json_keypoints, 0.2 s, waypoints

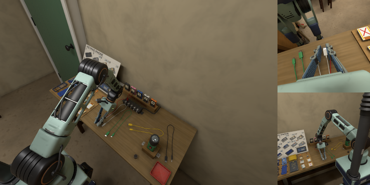R 350 169 25, -67 5 -74, 7 100 1, 20. Base. Camera 111 -299 867, 57 37 -73, 60 -79 7
{"arm": {"points": [430.5, 162.9, 114.5, 348.8, 149.5, 25.3, 351.6, 189.4, 25.7]}, "base": [0.0, 0.0, 0.000]}

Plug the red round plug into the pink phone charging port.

{"arm": {"points": [430.1, 162.9, 112.7, 348.5, 149.5, 23.4, 351.4, 189.4, 23.8]}}
